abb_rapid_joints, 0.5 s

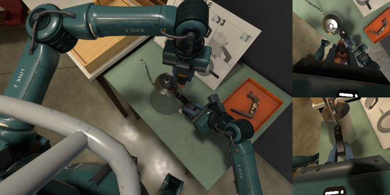R joints 12 30 -22 114 -115 67 -36, 438 -82 122, 30 73 -61, 92 -38 0, 22. L joints 104 7 -92 81 -76 93 81, 454 -33 307, 0 0 -100, 13 -99 0, 31. Torso joints 405. Base. Camera 181 -96 782, 32 26 -91, 42 -90 -11
T_ROB_R: MoveAbsJ [12.5,30.2,-22.3,113.7,-115.3,66.9,-35.8], vmax, fine, tool0;
T_ROB_R: g_MoveTo 21.5;
T_ROB_L: MoveAbsJ [104.5,7.2,-91.5,80.7,-76.1,92.8,81.0], vmax, fine, tool0;
T_ROB_L: g_MoveTo 31.4;
Set_torso [404.6];
Set_base [0.0,0.0,0.0];

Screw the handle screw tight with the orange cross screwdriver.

T_ROB_R: MoveAbsJ [12.5,30.2,-22.2,113.8,-115.3,66.9,-35.8], vmax, fine, tool0;
T_ROB_R: g_MoveTo 0.1;
T_ROB_L: MoveAbsJ [101.1,7.6,-87.5,80.9,-79.6,95.9,14.3], vmax, fine, tool0;
T_ROB_L: g_MoveTo 1.1;
Set_base [-0.1,0.1,0.0];
